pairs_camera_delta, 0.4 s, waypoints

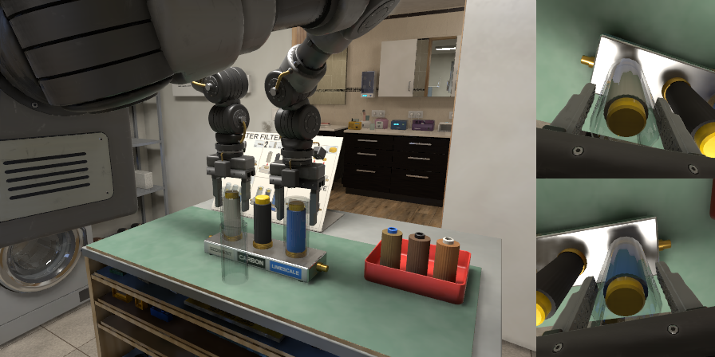R 63 85 797, 1 97 23, 88 10 -46, 68. L -90 63 891, 1 97 23, 88 10 -46, 68. Base. Camera 402, -1 -97 -23

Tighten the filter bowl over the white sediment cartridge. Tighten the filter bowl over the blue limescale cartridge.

R: position x=+1 y=+0 z=+1 rotation rx=-0.4 ry=-40.0 rz=-9.5 grip=-21 | L: position x=+0 y=+0 z=+0 rotation rx=-0.4 ry=-39.7 rz=-9.5 grip=-21 | base forward=+0 left=+0 turn_left=+0.0
